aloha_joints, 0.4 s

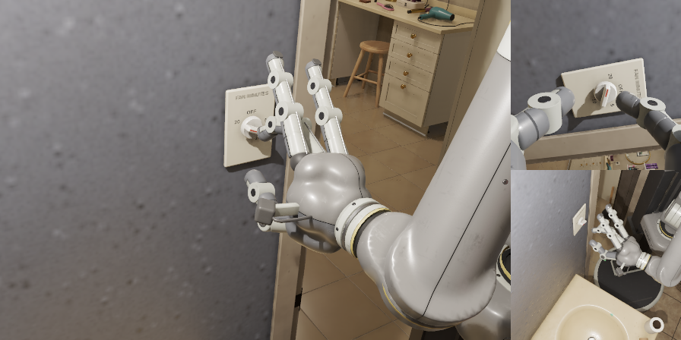R joints 51 8 14 145 -121 111 132, 115 -393 1247, -68 -73 -5, -23 14 96, 40, tips 0 -33 176, 30 125 157, 0 30 178, -30 125 157. Torso joints 829. Camera 686 -266 1560, -85 -20 -49, -26 96 5
[0.892, 0.144, 0.236, 2.523, -2.113, 1.944, 2.302, 0.26, 0.000, -0.033, 0.176, 0.030, 0.125, 0.157, 0.000, 0.030, 0.178, -0.030, 0.125, 0.157, 0.829]

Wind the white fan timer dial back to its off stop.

[0.884, 0.192, 0.218, 2.531, -2.112, 2.075, 2.441, 0.26, 0.000, -0.033, 0.176, 0.030, 0.125, 0.157, 0.000, 0.031, 0.178, -0.030, 0.125, 0.157, 0.829]
